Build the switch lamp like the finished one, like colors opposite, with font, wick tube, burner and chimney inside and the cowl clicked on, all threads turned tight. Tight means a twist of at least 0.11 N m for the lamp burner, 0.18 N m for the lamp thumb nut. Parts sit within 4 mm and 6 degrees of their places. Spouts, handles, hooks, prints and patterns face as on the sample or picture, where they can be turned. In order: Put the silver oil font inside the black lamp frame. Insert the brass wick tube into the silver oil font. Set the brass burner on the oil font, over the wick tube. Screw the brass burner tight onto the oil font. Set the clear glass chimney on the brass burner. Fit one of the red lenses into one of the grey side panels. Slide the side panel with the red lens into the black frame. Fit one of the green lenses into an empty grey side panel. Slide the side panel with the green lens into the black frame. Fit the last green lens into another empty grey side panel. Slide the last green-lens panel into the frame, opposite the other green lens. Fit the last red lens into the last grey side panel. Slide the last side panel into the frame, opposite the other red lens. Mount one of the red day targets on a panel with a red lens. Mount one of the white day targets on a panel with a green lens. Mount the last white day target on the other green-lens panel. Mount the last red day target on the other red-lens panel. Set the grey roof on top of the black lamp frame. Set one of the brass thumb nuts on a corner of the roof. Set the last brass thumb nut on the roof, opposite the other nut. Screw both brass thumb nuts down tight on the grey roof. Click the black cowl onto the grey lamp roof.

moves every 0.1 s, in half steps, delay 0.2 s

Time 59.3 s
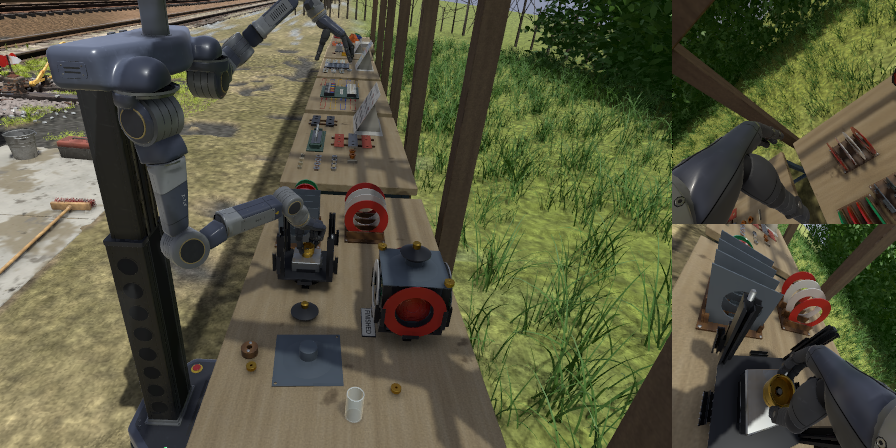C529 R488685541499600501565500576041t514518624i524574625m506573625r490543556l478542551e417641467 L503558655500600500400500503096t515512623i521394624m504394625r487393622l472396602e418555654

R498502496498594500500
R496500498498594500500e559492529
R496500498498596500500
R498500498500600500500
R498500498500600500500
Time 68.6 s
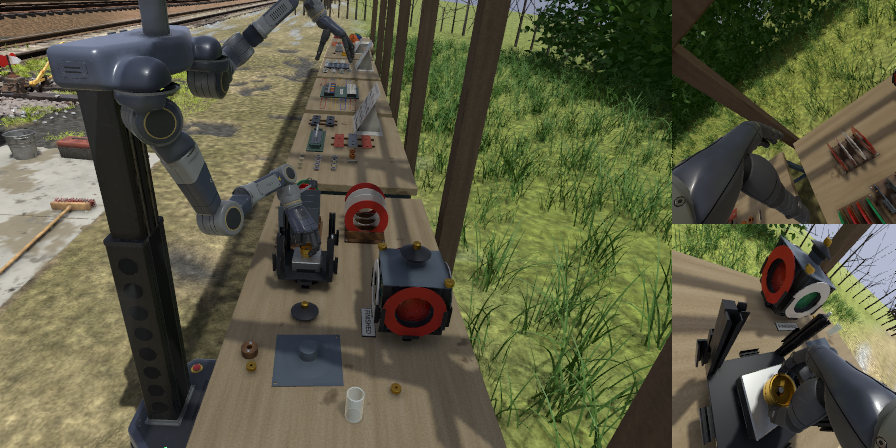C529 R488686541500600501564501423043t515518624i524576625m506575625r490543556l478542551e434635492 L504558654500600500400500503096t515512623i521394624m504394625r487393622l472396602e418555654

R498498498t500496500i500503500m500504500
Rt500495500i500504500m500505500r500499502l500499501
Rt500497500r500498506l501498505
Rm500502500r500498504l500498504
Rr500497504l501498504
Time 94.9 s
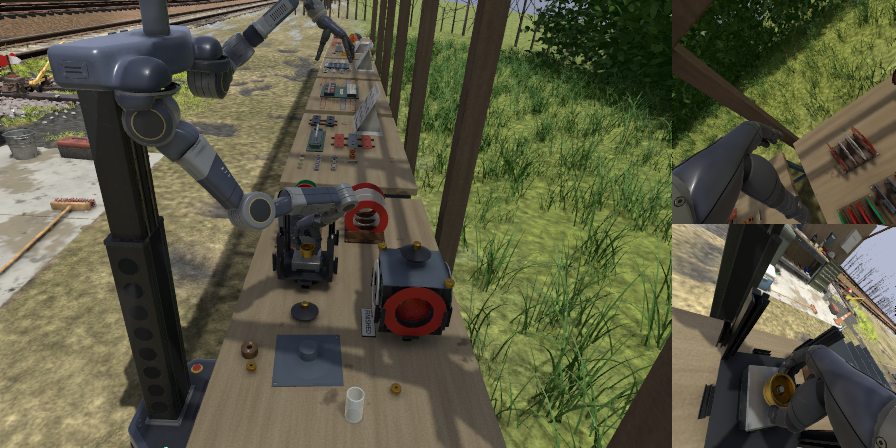C529 R488687541500600501415499552045t515517624i524577626m506577625r490540565l479539559e455624482 L504558655500600500400500503096t515512623i521394624m504394625r487393622l472396602e418555654

Rt501512498i499496499m500497499r500501498l501500498
Rt501518497i499495499m500495499r500500497
Ri499494499m500494499l501500497
Ri499492498m500492498r500500497
Ri499491499r500500497l500500498
R496498500500514500500r500500497l500500498
R496500498500552500500r500500497l500500498
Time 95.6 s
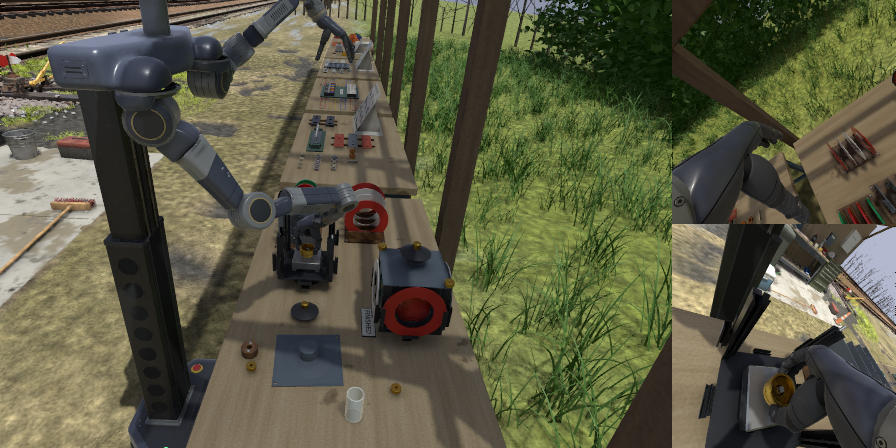C529 R488687541500600501415499552042t515519624i524576625m506576625r490540563l479539556e456624482 L504558654500600500400500503096t515512623i521394624m504394625r487393622l472396602e418555654

R496500496500586500500
R496500496500598500500t502516497r500501497l500501498
R496500498500598500500
R498500498500598500500
R498500498500600500500r500501499l500501498
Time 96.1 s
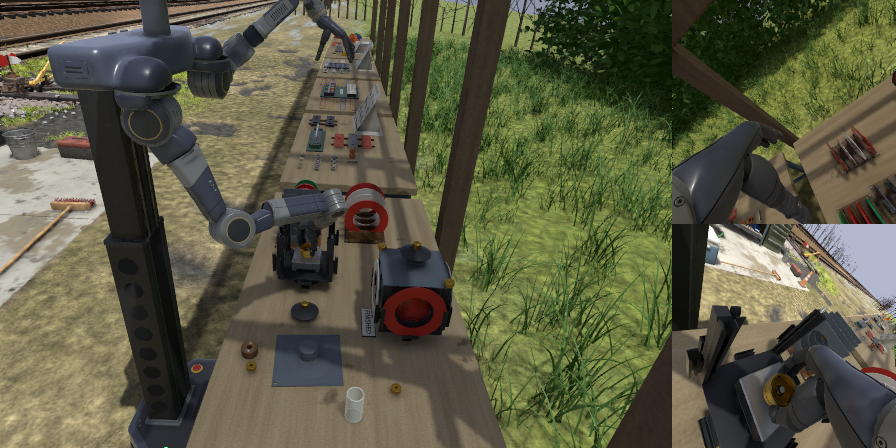C529 R488687541500600500454499589042t514519624i524575626m507576625r490540559l479540553e442634474 L504558654500600500400500503096t515512623i521394624m504394625r487393622l472396602e418555654

R496500498498600500500
R496500498498596500500
R496500498500592500500r499501499l500501500
R496502498500588498500
R496502498498582498500
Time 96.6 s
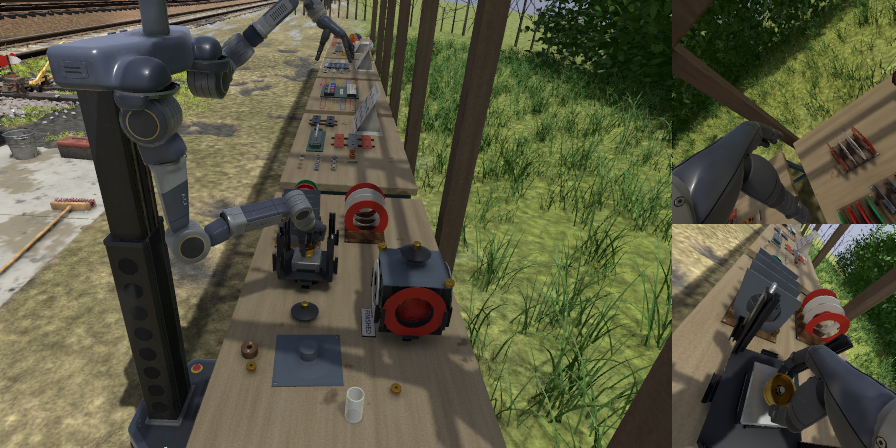C529 R488687541499600500543500590042t515519624i524576626m506576625r490541557l478541551e416642473 L504558655500600500400500503096t515512623i521394624m504394625r487393622l472396602e418555654

R496502498498580500500
R496504500500580500500
R498504500498584500500
R498504498498588502500
R498504498498594502500t506516497r500501499
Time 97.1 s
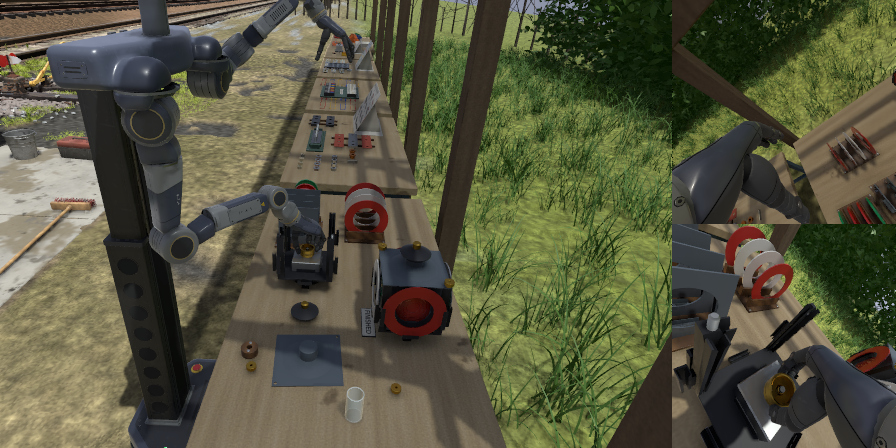C529 R487687541500600501594500534042t514519624i524576626m507576625r490542556l478542551e410642473 L504558655500600500400500503096t515512623i521394624m504394625r487393622l472396602e418555654

R498504498500586500500
R498498500500550498500
R498496498
R498496498500504500500t508515497m499493498
hold
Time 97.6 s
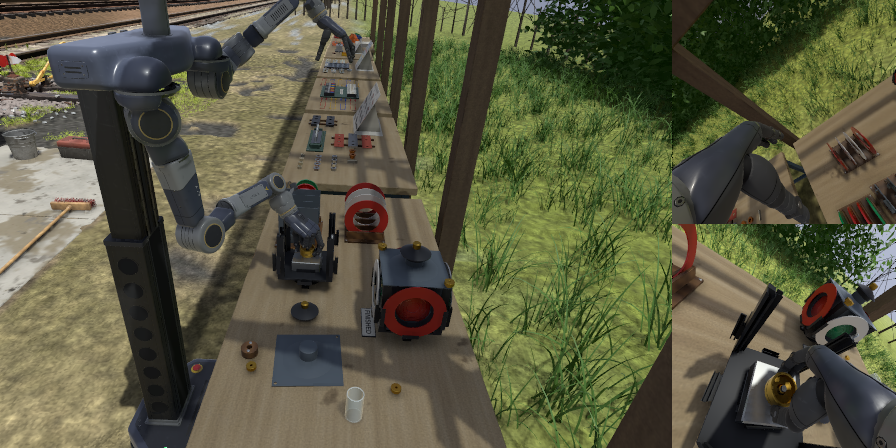C529 R488688541500600500594500465040t512520624i524575626m507575625r490543556l478542551e424640480 L504558655500600500400500503096t515512623i521394624m504394625r487393622l472396602e418555654

hold
hold
hold
R498494500
Rt509515498
hold
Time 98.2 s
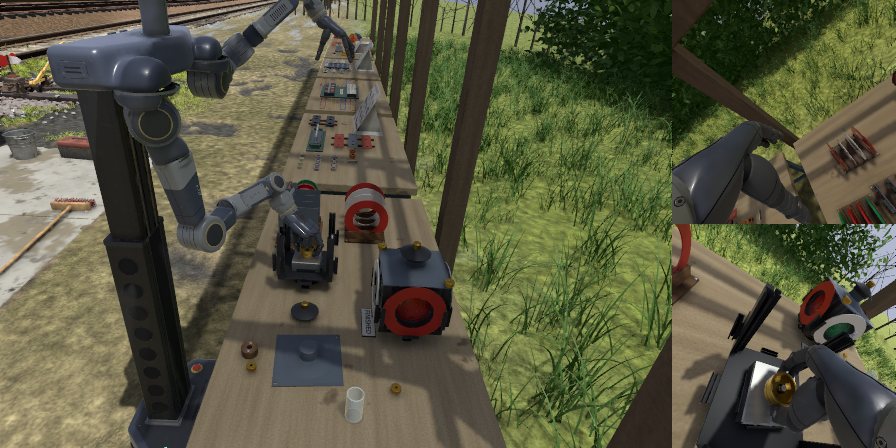C529 R487688541500600500593500464040t513520624i524575626m506575625r490543556l478542551e424640481 L504558655500600500400500503096t515512623i521394624m504394625r487393622l472396602e418555654

R498496498
hold
Rt507514498m500494499
Rt503506499i499497499m500497499
R498494498t500499500i500501500m500501500
Rt500498500i500502500m500502500
Rt500497500i500503500m500503500
Rt500497500i500504500m500504500
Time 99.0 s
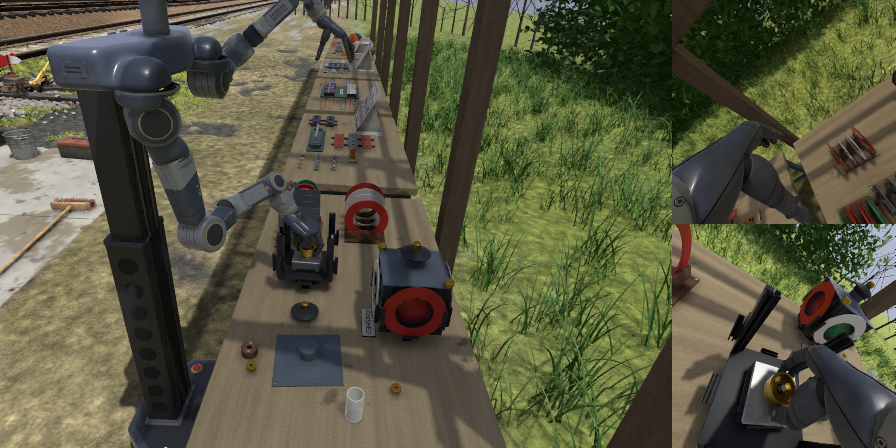C529 R488687541500600500593500464042t514519624i525576626m506576625r490543556l478542551e424640481 L504558655500600500400500503096t515512623i521394624m504394625r487393622l472396602e418555654

Rt501493500i500506500m500507500r500499502l500499501
Rt501494500m500504500r500498506l501498505
R498500498t501496500i499502500r500499505l500499503
R498500498t500499500r500499503l501498505
R496502496r500500502l500500503
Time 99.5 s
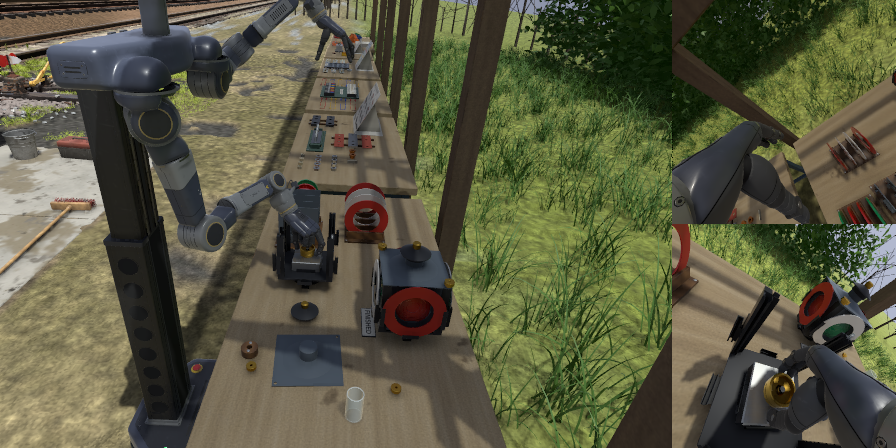C529 R488687541500600500593500463056t515511625i525583626m506583625r490542558l478541553e425640481 L504558655500600500400500503096t515512623i521394624m504394625r487393622l472396602e418555654

Rr500500502
Rr500500502l500500502
Rr500500502
Rr500500502
Rr500500502l501500501
Re520496494
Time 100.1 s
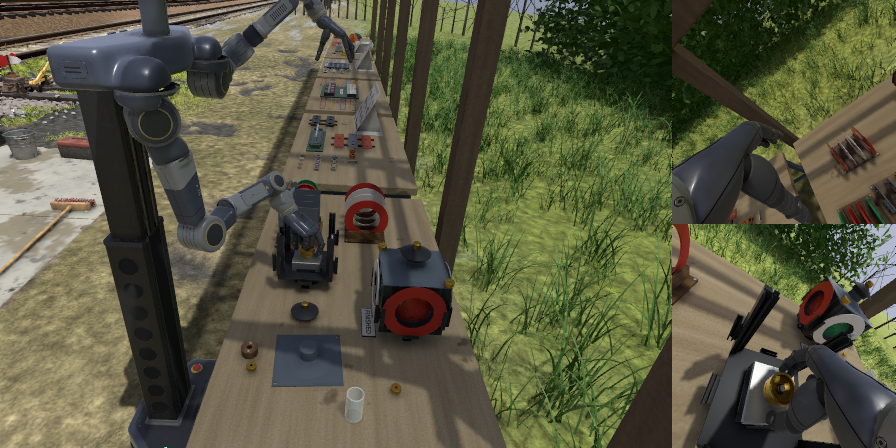C529 R487687541500600500593500463058t515510625i524583626m506583625r490541564l478540558e424640481 L504558655500600500400500503096t515512623i521394624m504394625r487393622l472396602e418555654

Rr500499501e534492487
R500498498r500499501e538490485
Rl500499500e540488487
Re544484485
Re548480485
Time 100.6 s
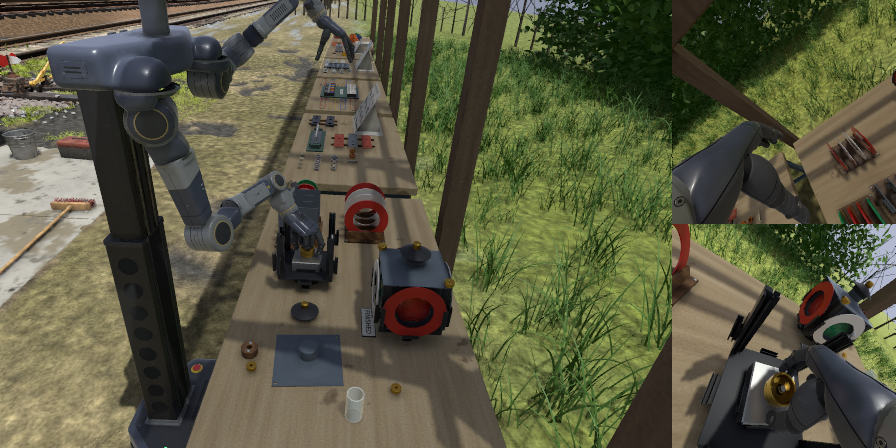C529 R488687541500600500593500463058t515510625i524583626m506583625r490540566l479540559e430639478 L504558655500600500400500503096t515512623i521394624m504394625r487393622l472396602e418555654

Re552478485
Re554474487
Re558468491
Re560464493
Re560460497
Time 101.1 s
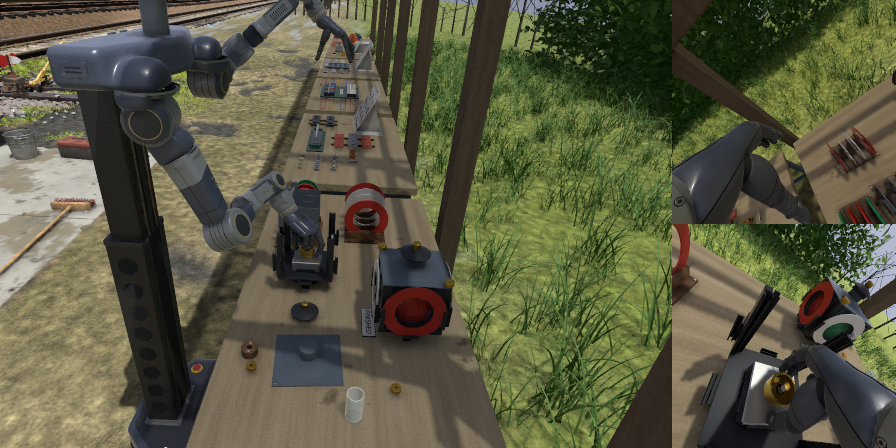C529 R487687541500600500593500463058t515510625i524583626m506583625r490540566l478539559e442634474 L504558655500600500400500503096t515512623i521394624m504394625r487393622l472396602e418555654

Re558456501
Re558452505
Re556448511
Re552444515
Re540454515
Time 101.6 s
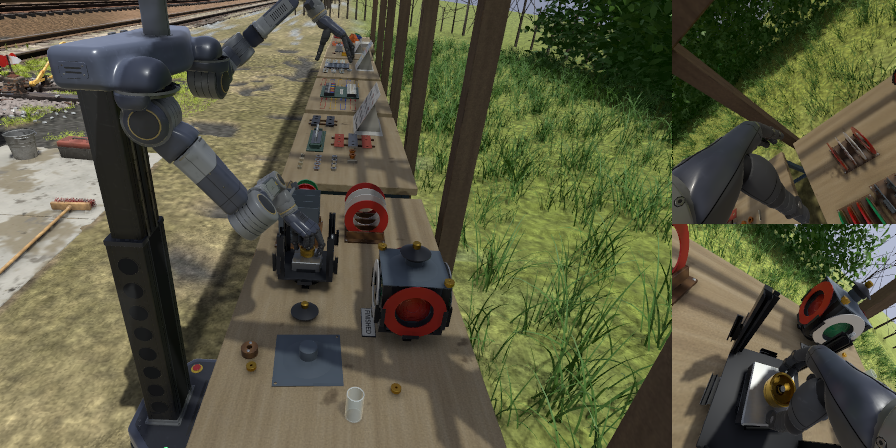C529 R488687541500600500593500463058t515510625i524583626m506583625r490540566l478539559e458623473 L504558655500600500400500503096t515512623i521394624m504394625r487393622l472396602e418555654

hold
hold
hold
R496476498t500498500i500502500m500502501
R498448498i500503500m500503501
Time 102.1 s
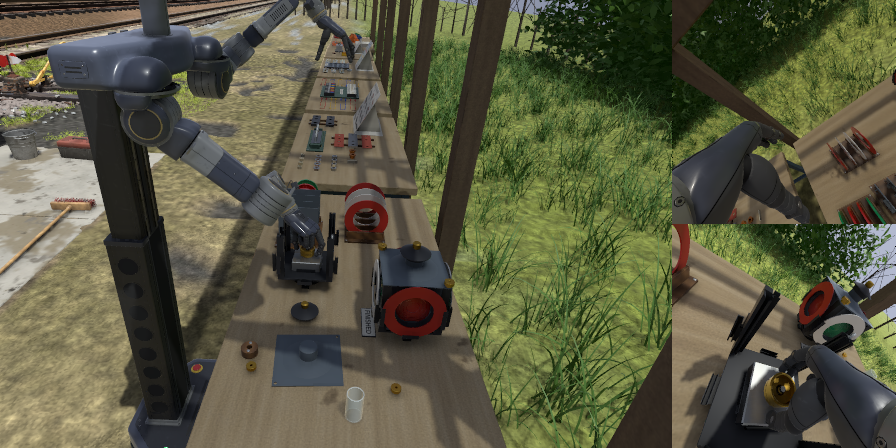C529 R488687541500600500593500463058t515510625i524583626m506583625r490540566l478539559e466614476 L504558655500600500400500503096t515512623i521394624m504394625r487393622l472396602e418555654

R500420496t500498500m500503500e520472492
R500402494e526462491
R500394484500502500500t500499500e524462484
R505398470e521466472
R511418446500502500500e513470450
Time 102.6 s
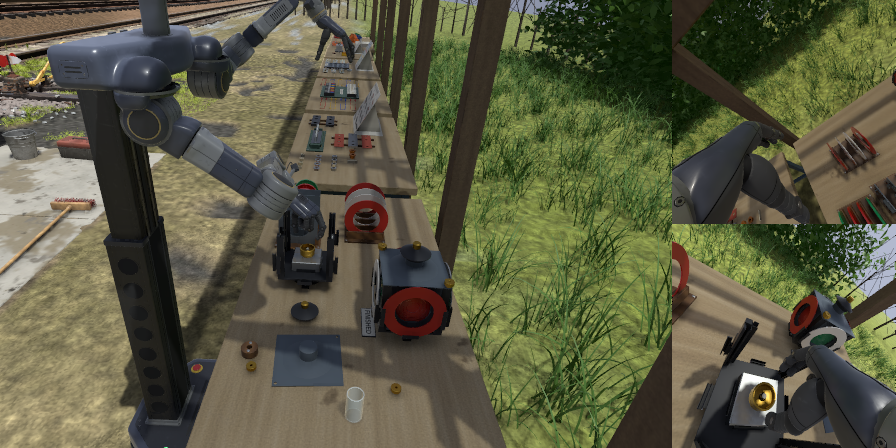C529 R488669541500600501593500463062t515508625i524586626m506586625r490540566l478539559e470609473 L504558655500600500400500503096t515512623i521394624m504394625r487393622l472396602e418555654

R518444422500504500500e503476430
R522474404e490482412
R522502396500504500500e476488402
R524518394498504500500e466490401
R524524394498504500500e458490405
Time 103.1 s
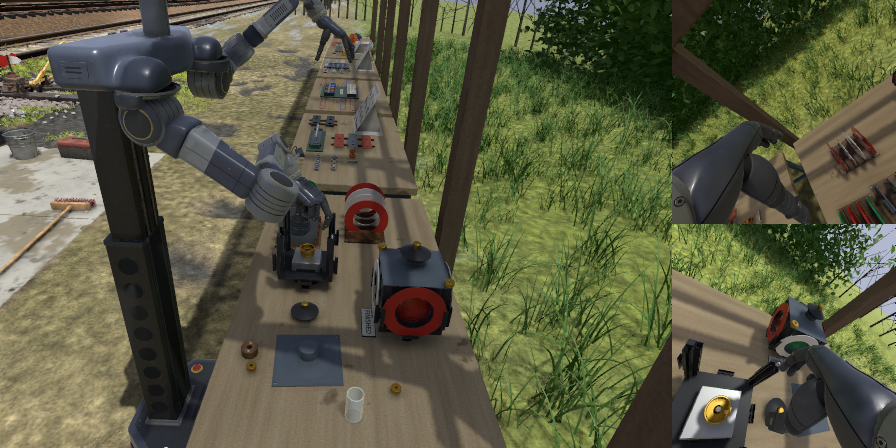C529 R492653522500600501592500460063t515508625i524586626m506586625r490540566l478539559e472601457 L504558655500600500400500503096t515512623i521394624m504394625r487393622l472396602e418555654

R524526396500504500500e452488409
R524528396500504500500e450484415
R524526396500504500500e448480423
R524526394500504500500e443478431
R524526394500504500500e443478439
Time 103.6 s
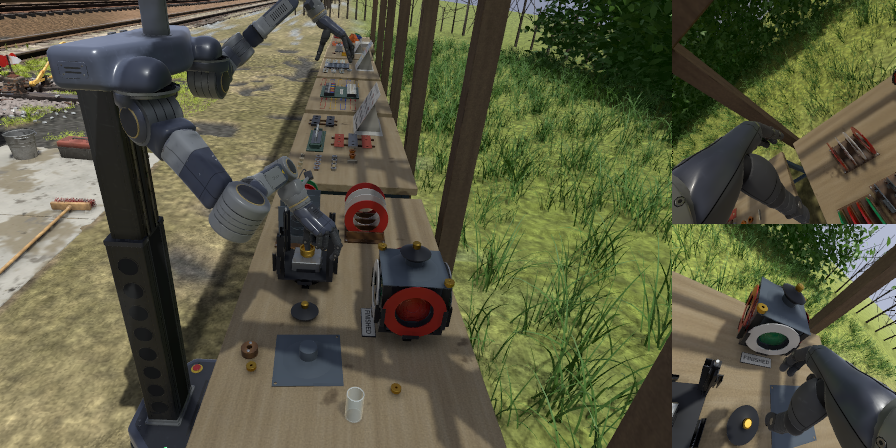C529 R500660494500600500590500457063t515508625i524586626m506586625r490540566l478539559e460598431 L504558655500600500400500503096t515512623i521394624m504394625r487393622l472396602e418555654

R524526394500504500500e445478447
R524526396500504500500e449480455
R524526396e453480463
R524528396500504498500e457482469
R524526396e462484475
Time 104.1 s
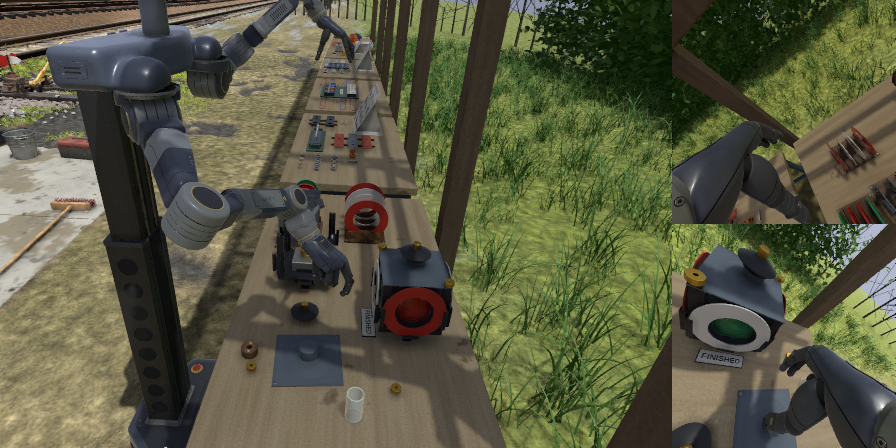C529 R507668466499600501589501454063t515508625i524586626m506586625r490540566l478539559e444592415 L504558654500600500400500503096t515512623i521394624m504394625r487393622l472396602e418555654

R524526396500504500500e470486481
R524526396500504500500e476492488
R524526396500504500500e484492492
R522526396500504500500e492492494
R524526398500504498500e500494498
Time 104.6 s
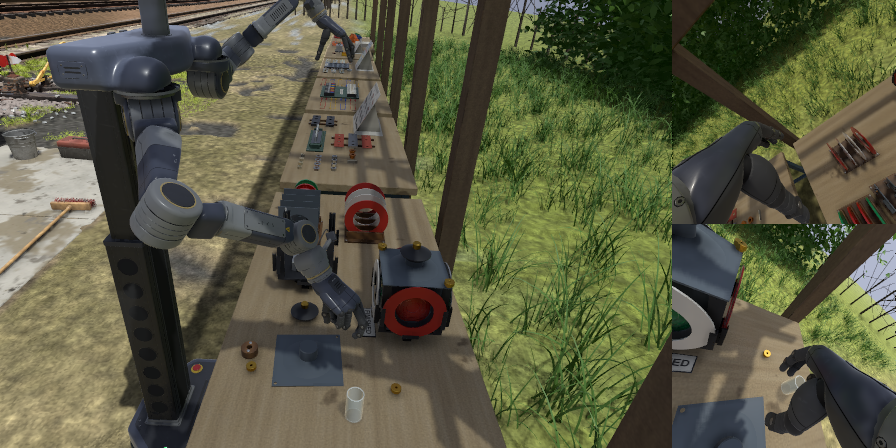C529 R514675437499600501587501451063t515508625i524586626m506586625r490540566l478539559e434588408 L504558654500600500400500503096t515512623i521394624m504394625r487393622l472396602e418555654

R522528402500504498500e506500502
R518534418e514512508
R513542440498502500500e514518512
R507546466e518528516
R500544488e512530516
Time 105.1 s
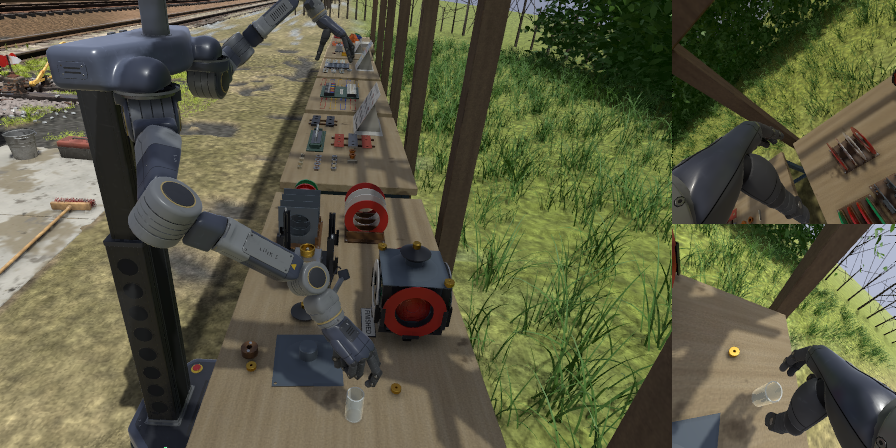C529 R520684412500600501586501448063t515508625i524586626m506586625r490540566l478539559e434587408 L504558654500600500400500503096t515512623i521394624m504394625r487393622l472396602e418555654

R498526500
hold
hold
hold
hold
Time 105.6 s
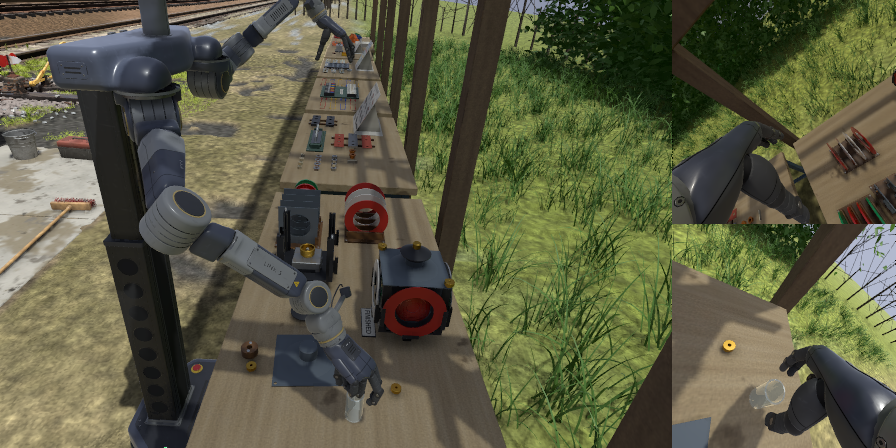C529 R521692410499600500586501448063t515508625i524586626m506586625r490540566l478539559e437593411 L504558654500600500400500503096t515512623i521394624m504394625r487393622l472396602e418555654

hold
hold
R500498500
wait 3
R498512500t500508500i500493500m500492500
R498526500500502498500t500511500i500489500m500488500
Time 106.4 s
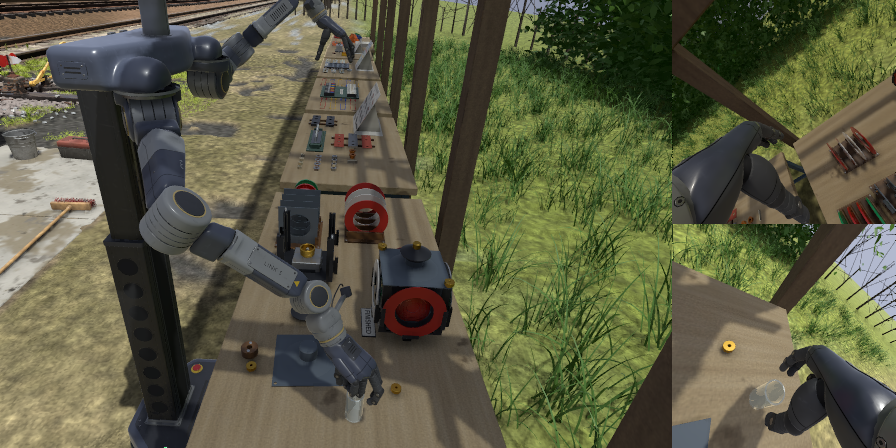C529 R521692410500600500585500448063t515508625i524586626m506586625r490540566l478539559e437593411 L504558654500600500400500503096t515512623i521394624m504394625r487393622l472396602e418555654

R498532502t500511500i500489500m500488500
R498532500t500510500i500488500m500488500
R498522500t500510500i500494500m500495500
R498512500t500503500i500494500m500495500
R498506500t500502499i500497499m500499499
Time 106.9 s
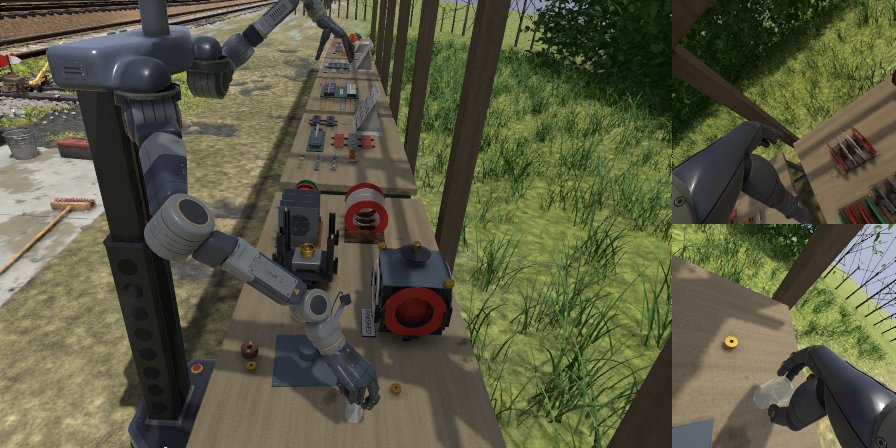C529 R521698410500600500585500447038t515520625i524573626m506573625r490540566l478539559e437598414 L504558654500600500400500503096t515512623i521394624m504394625r487393622l472396602e418555654

Rt501507498i499494499m500496499r500501498l501501498
Rt502514497i499493498m500494498r500500497
Rr500500497l501501497
Rt502515497i499492498m500493498r500500497
Rr500500497l500500498
Rt501515497r500500497l500500498
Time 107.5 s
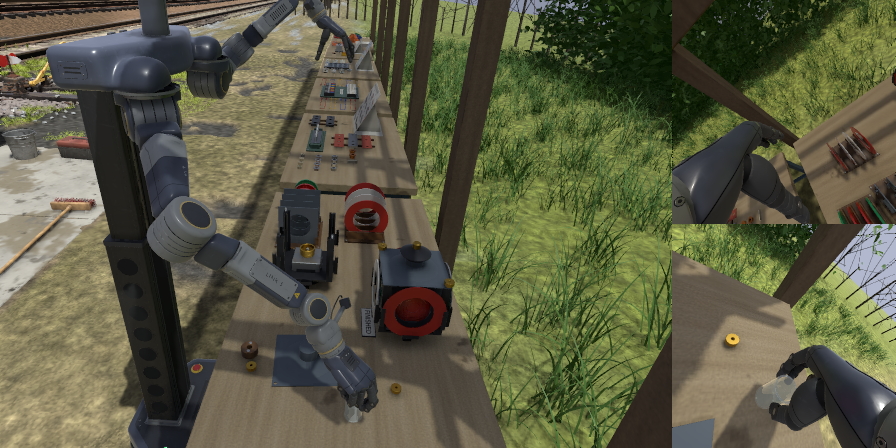C529 R521700410500600500585500447033t515521624i524569625m506569625r490540563l479540557e438599414 L504558654500600500400500503096t515512623i521394624m504394625r487393622l472396602e418555654

R498498500r500500497l500500498
R498490500
R498482498r500501497l500501498
R498472498e500478490
R496468498e500474488
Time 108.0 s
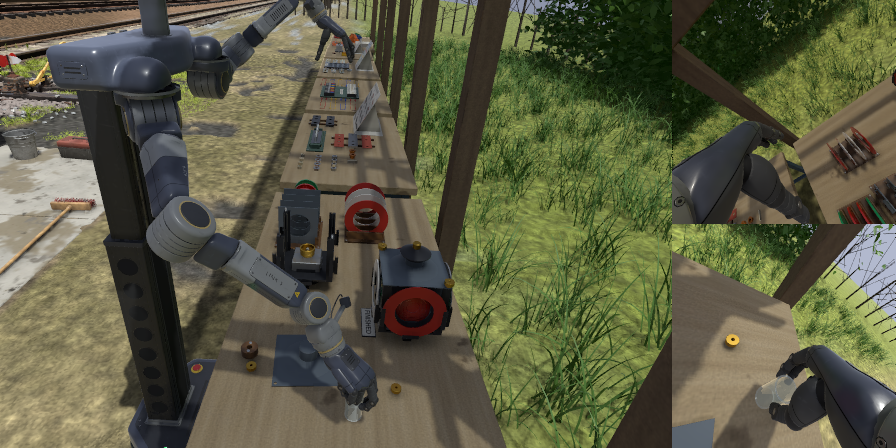C529 R521699410500600500585500447032t515521624i524569625m506569625r490540559l479540554e437599414 L504558654500600500400500503096t515512623i521394624m504394625r487393622l472396602e418555654

R498478500r500501498l500501498
hold
hold
Rr499502499
R496496500
R496476502
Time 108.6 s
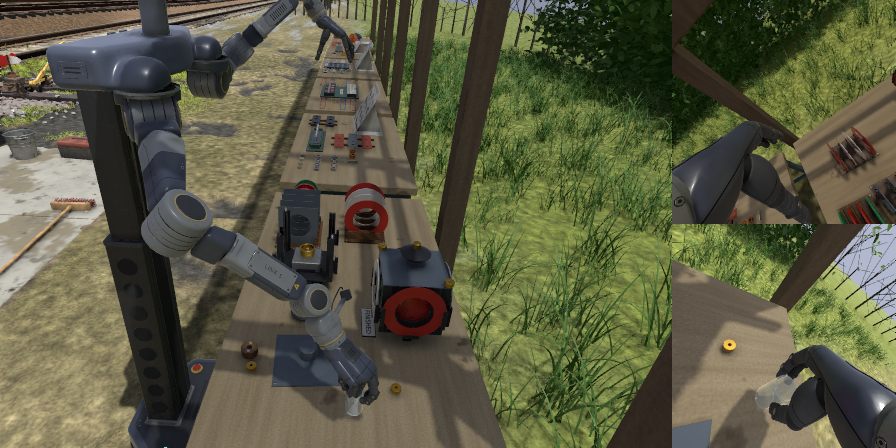C529 R521694410500600500585500447032t515521624i524569625m506569625r490542556l478542551e437595412 L504558654500600500400500503096t515512623i521394624m504394625r487393622l472396602e418555654

R496450506500498500500
R494426518500496500500e488450478
R489414534500492500500e486440476
R483418554500488500500e484446480
R479432574502484500500e486458486
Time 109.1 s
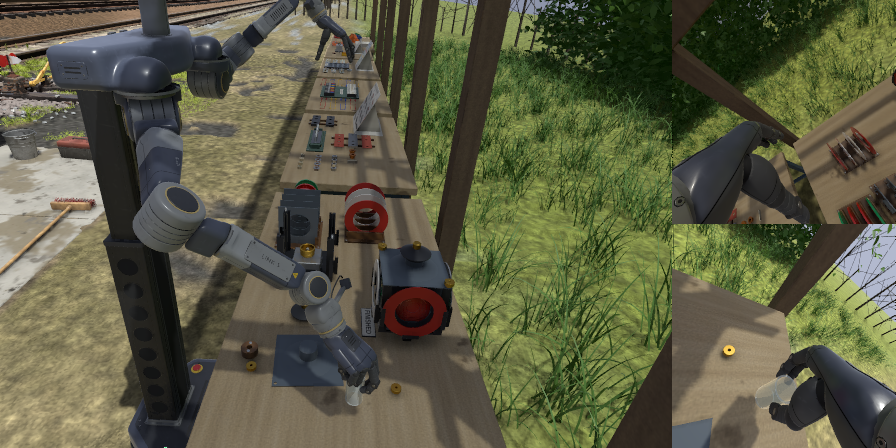C529 R521684412500600500586500449032t515521624i524569625m506569625r489543556l478542551e435588408 L504558654500600500400500503096t515512623i521394624m504394625r487393622l472396602e418555654

R476450588502480500500e492472492
R474464596500478500500e502484498
R472470599500478500500e510490502
R472472601500476500500e514494504
R472474599500476500500e522496508
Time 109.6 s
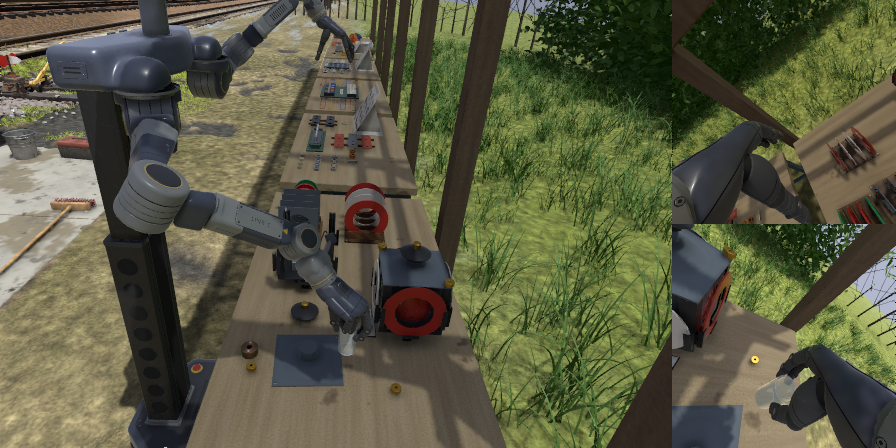C529 R516668432501600500593499463032t515521624i524569625m506569625r489543556l478542551e431578405 L504558654500600500400500503096t515512623i521394624m504394625r487393622l472396602e418555654

R472474599500478500500e526500511
R472474599500478500500e532498513
R472474599500478500500e536500515
R474472598500478500500e540504519
R474472600502478500500e546504525
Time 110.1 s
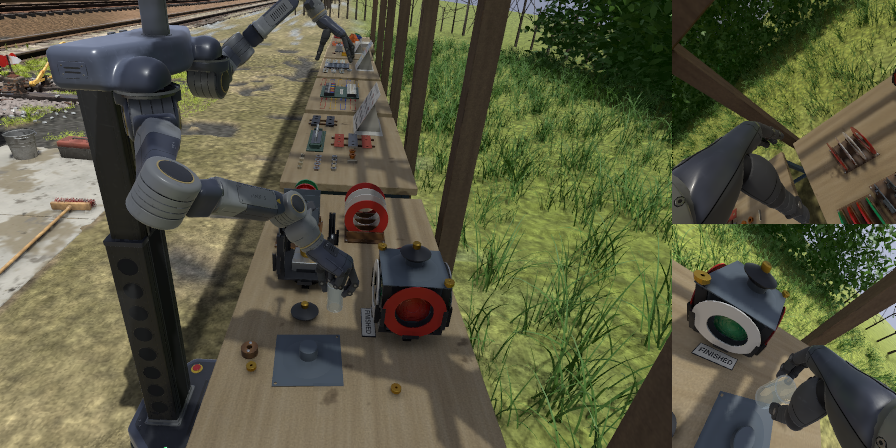C529 R508660460501600500599499483032t515521624i524569625m506569625r489543556l478542551e437577407 L504558654500600500400500503096t515512623i521394624m504394625r487393622l472396602e418555654

R472474599500476500500e553500531
R472474599500476500500e555502535
R472474597500478500500e557506541
R472474597500478500500e559506547
R472472599502478500500e561502555
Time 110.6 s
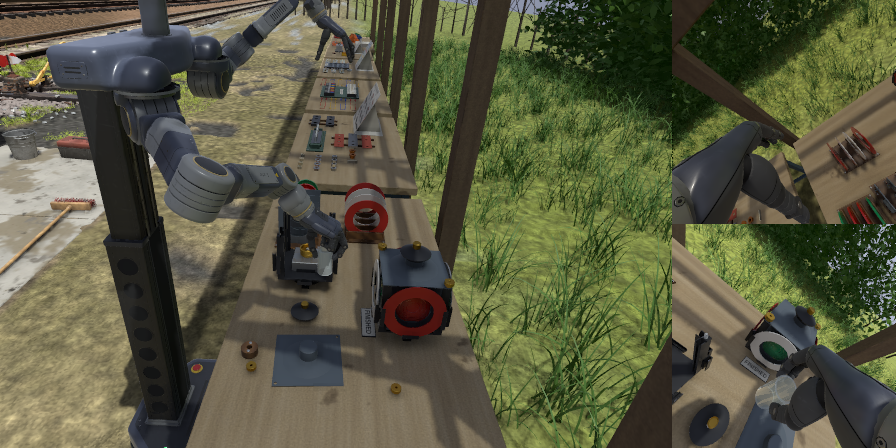C529 R502653487501600500600499505032t515521624i524569625m506569625r489543556l478542551e449578414 L504558654500600500400500503096t515512623i521394624m504394625r487393622l472396602e418555654

R472472599502478500500e561500563
R472474597500476500500e559498569
R472476597500476500500e555500573
R472486597500478500500e550506579
R472504595500478500500e542516581
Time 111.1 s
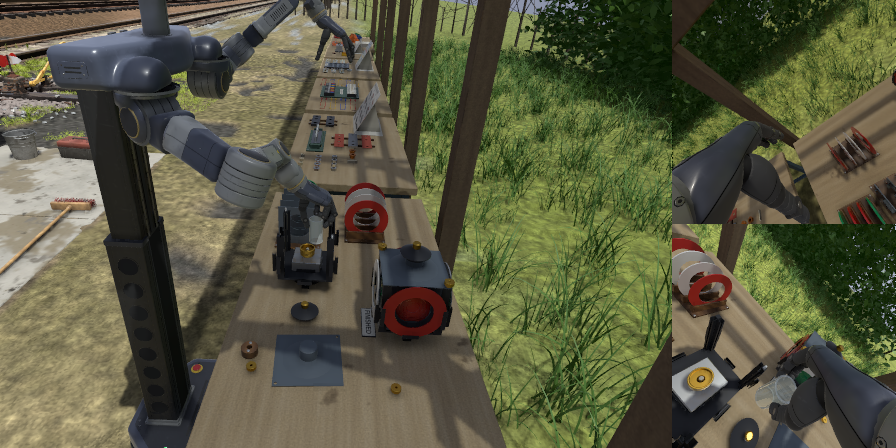C529 R495646514501600500597499526032t515521624i524569625m506569625r489543556l478542551e466579430 L504558655500600500400500503096t515512623i521394624m504394625r487393622l472396602e418555654

R476534584502480500500e529530573
R481560566502482500500e515542560
R487578540500488500500e503548542
R492586520502494498500e495546526
R494574506502496498500e492540514
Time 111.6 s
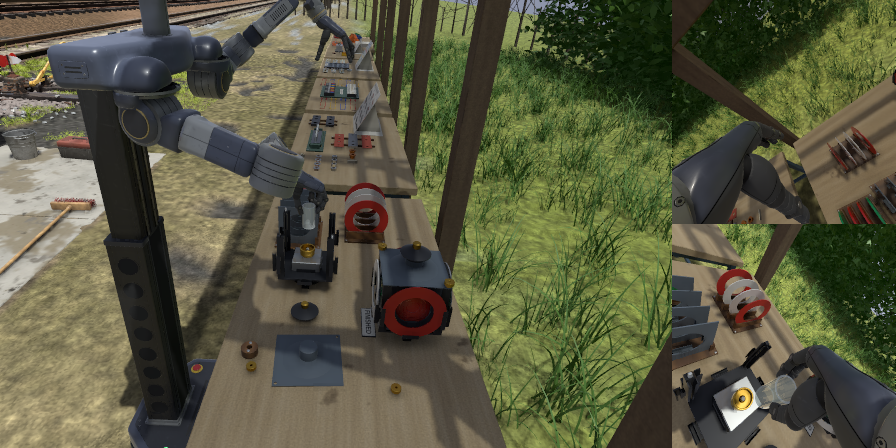C529 R488652539501600500590499544032t515521624i524569625m506569625r489543556l478542551e476585450 L504558655500600500400500503096t515512623i521394624m504394625r487393622l472396602e418555654

R496552498t502515497
R498526496
hold
hold
hold
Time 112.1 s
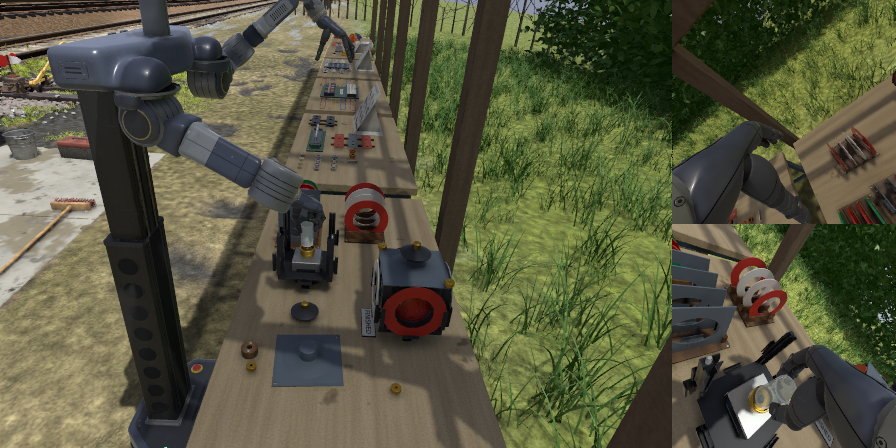C529 R488669542501600500588499548032t515521624i524569625m506569625r489543556l478542551e474594453 L504558654500600500400500503096t515512623i521394624m504394625r487393622l472396602e418555654

hold
hold
R498498496
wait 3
R498500498
R498504496
R498510496498500500500
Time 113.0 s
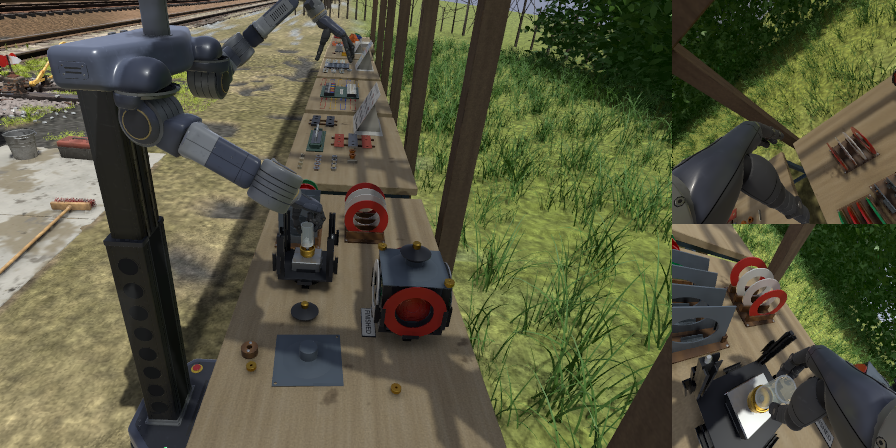C529 R488668541501600500588499548032t515521624i524569625m506569625r489543556l478542551e474594453 L504558655500600500400500503096t515512623i521394624m504394625r487393622l472396602e418555654

R500510498
R498510498
R498510498500500498500
R498510498
R498510498
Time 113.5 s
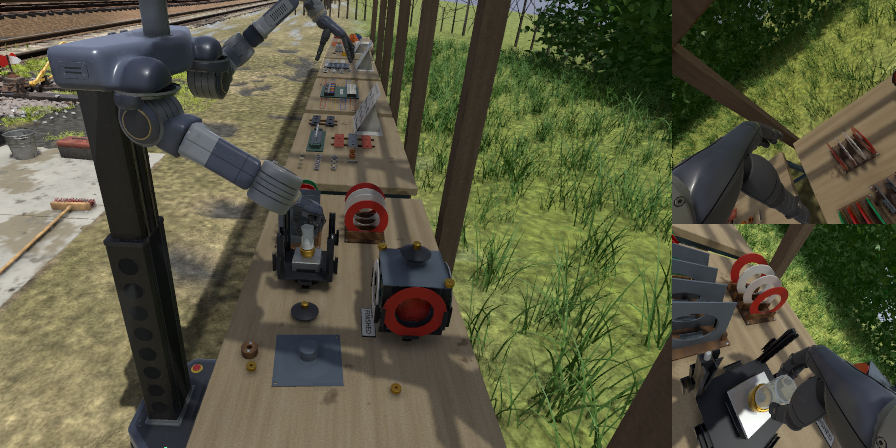C529 R488671541501600499588499548032t515521624i524569625m506569625r489543556l478542551e474595454 L504558655500600500400500503096t515512623i521394624m504394625r487393622l472396602e418555654

R498512498
R496512498
R496510498
hold
R496504498
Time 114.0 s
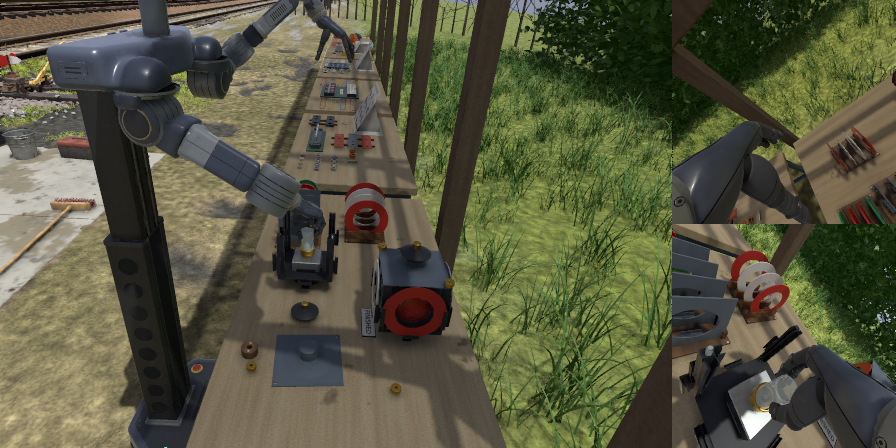C529 R488674541502600499588498548032t515522624i524569625m506569625r489543556l478542551e473597454 L504558655500600500400500503096t515512623i521394624m504394625r487393622l472396602e418555654

hold
hold
Rt501508498i499496499m500497499
R496500498t499500500i500499500m500499500
Rt500498500i500501500m500501500
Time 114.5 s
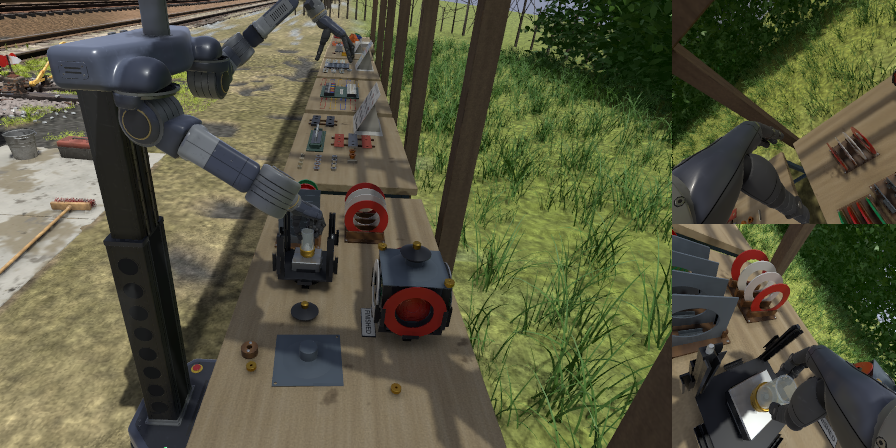C529 R488674541502600499588498548032t515522624i524569625m506569625r489543556l478542551e473598454 L504558655500600500400500503096t515512623i521394624m504394625r487393622l472396602e418555654

Rt500497500i500503500m500503500
Rt500497500i500504500m500504500
Rt500493500i500509500m500509500r500499502l500499501
Rt500492500i500511500m500511500r501496503l501497503
Rr500499505l500499504
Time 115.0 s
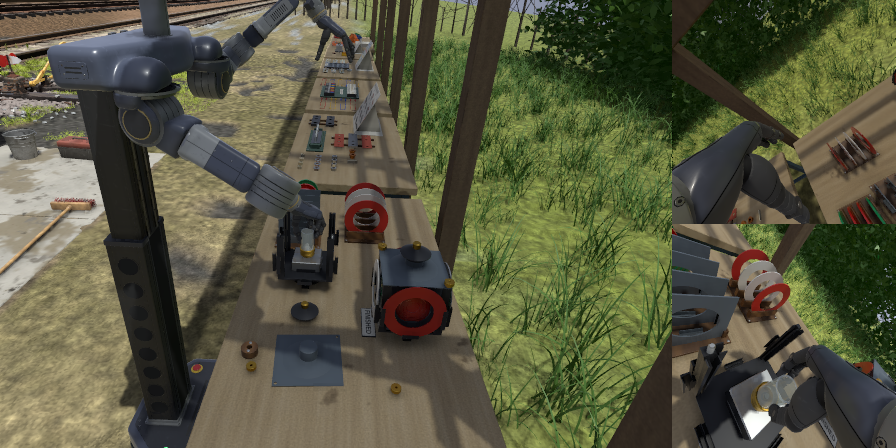C529 R488674541502600499588499548039t515518624i524572625m506572625r489543556l478542551e473598454 L504558655500600500400500503096t515512623i521394624m504394625r487393622l472396602e418555654

Rr500499504l501499503
Rr500500507l500501504
Rr500499505l501499505
Rr500500504
hold
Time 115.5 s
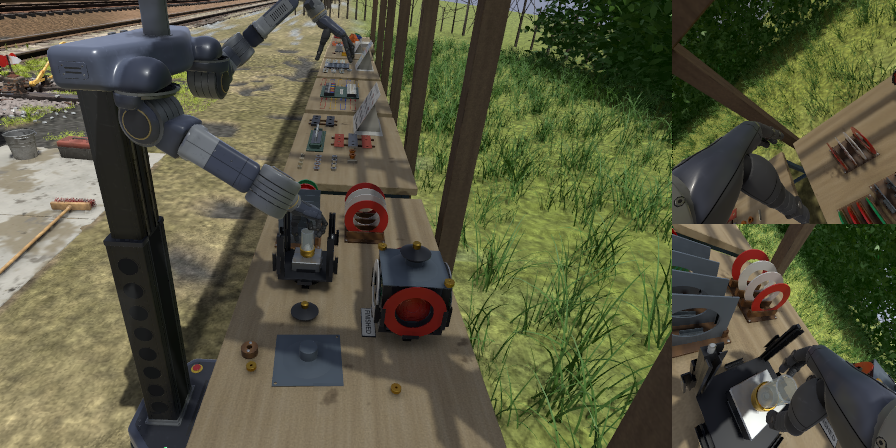C529 R488674541502600499588499548057t515511624i524583625m506583625r490540562l478540555e473598454 L504558655500600500400500503096t515512623i521394624m504394625r487393622l472396602e418555654

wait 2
Lr500504501
Li501500500m501500500r500524499l501512505
Li502500500m502500500r501558481l505543504
Lr502560455l507563481
Li502500500r502538451l505550456
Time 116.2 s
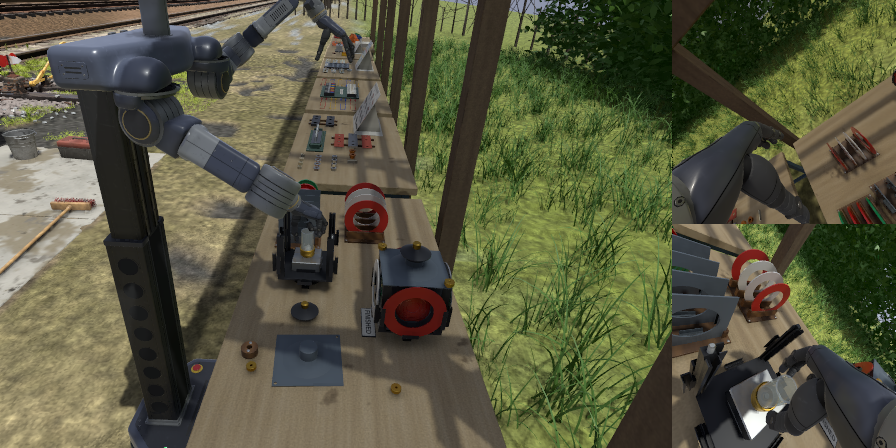C529 R488674541502600499588499548058t515510624i524583625m506583625r490540566l479539559e473598454 L504558655500600500400500503096t515512623i521394624m504394625r487401622l472398604e418555654

Lr502511467l503523458
hold
Ll500499491
Lr500500498l500499496
Re486520492 Lr500499496l500499497
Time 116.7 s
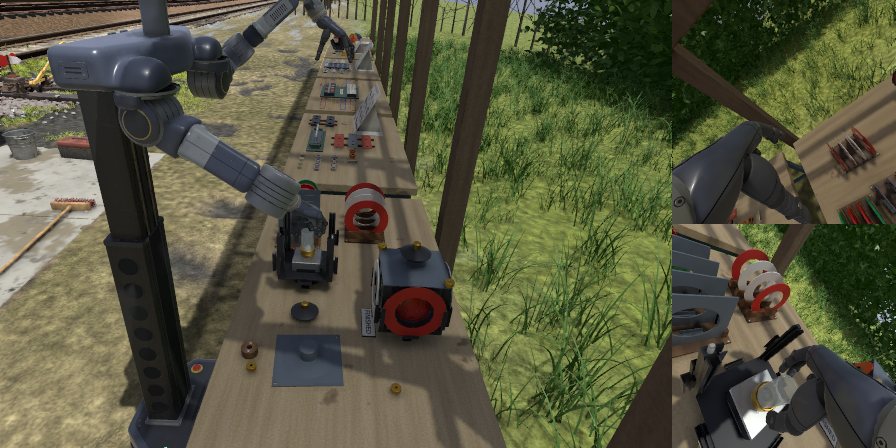C529 R488674541502600499588499548058t515510624i524583625m506583625r490540566l479539559e473598454 L504558655500600500400500503096t515512623i524395624m506394625r490460571l479462564e418555654

Re470544483
Re464552483 Lr500500498
Re462552487 Lr500500499
Re470538491
hold
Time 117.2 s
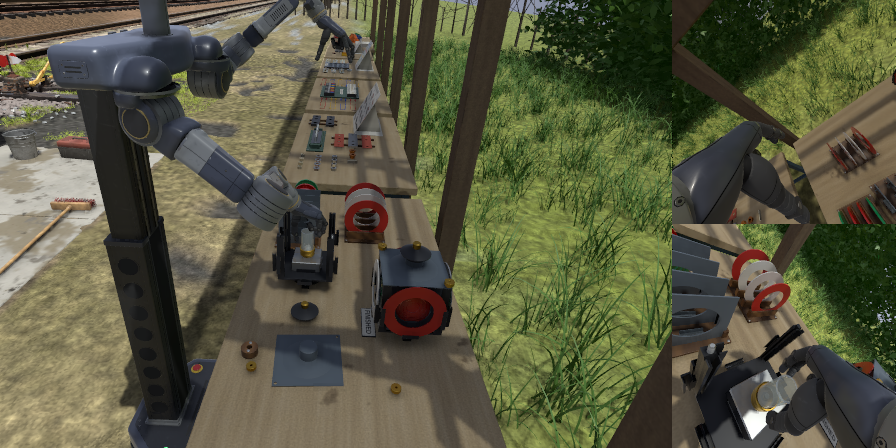C529 R488674541502600499588499548058t515510624i524583625m506583625r490540566l479539559e468605451 L504558655500600500400500503096t515512623i524395624m506394625r490460567l479461560e418555654

hold
hold
R498476498 L492516500500492500500t500496501i500507501m500504500
R498448496 L486536502500482500500t500488501i500515501m500512500
R496422492 L482554506500474498500t500489501i500514501m500512500
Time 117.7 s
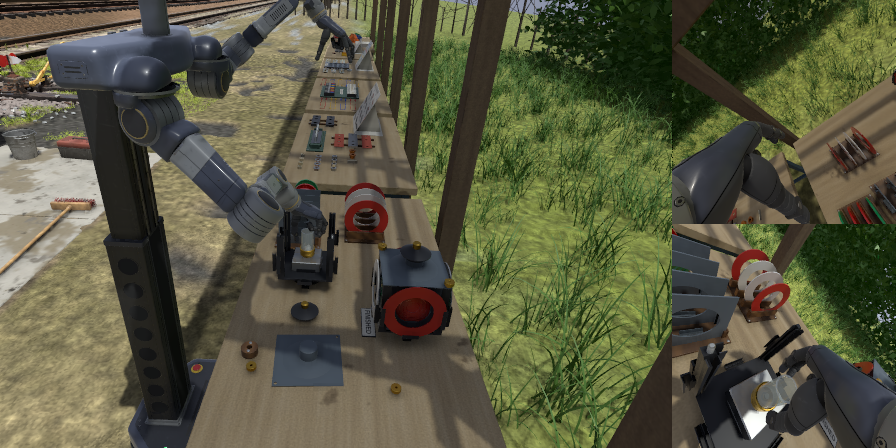C529 R488674541502600499588499548058t515510624i524583625m506583625r490540566l479539559e464610450 L504558655500600500400500503096t515512623i524395624m506394625r490460566l479461560e418555654

R494406482e518460482 L478566508502468498500t500487500i500511500m500512500
R493406462500500502500e513452462 L476574508502464500500t500488500i500511500m500512500
R493418438e495454442 L476576506500464500500t500487500i500511500m500512500
R490440416e472462419 L476576506500464498500t500487500i500511500m500512500
R488460400e452464405 L476576506502462498500t500489500i500512500m500512500
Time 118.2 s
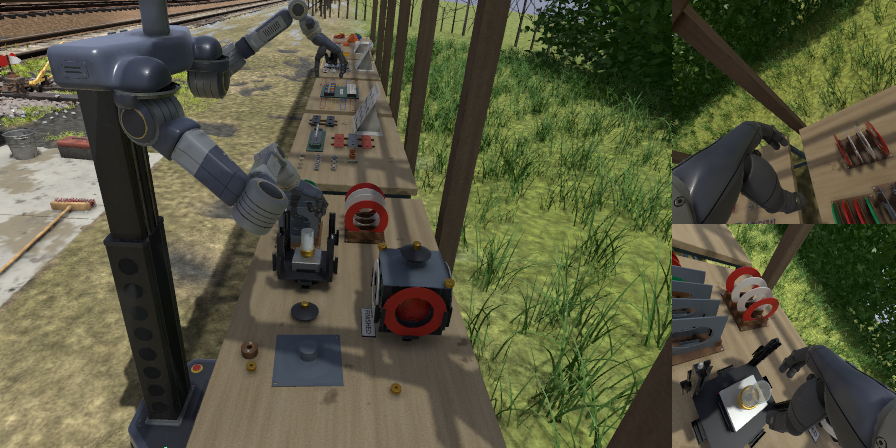C529 R487654537502600499588499548058t515510624i524583625m506583625r490540566l479539559e467602445 L500574657500600501403500477069t515496624i524414626m506410625r490460566l479461560e409565655

R486476392e432466401 L476576506502462500500t500490500i500511500m500512500
R486486392e418462402 L476576508500462500500t500491500i500506500m501507500
R486490392500500502500e404456408 L476576510500462498500t500498500i500503500m501505500
R486490392e396446418 L478578512502464498500t500497500m500503500
R486488392e387436428 L478578512502464500500t500497499i500503499m500503499
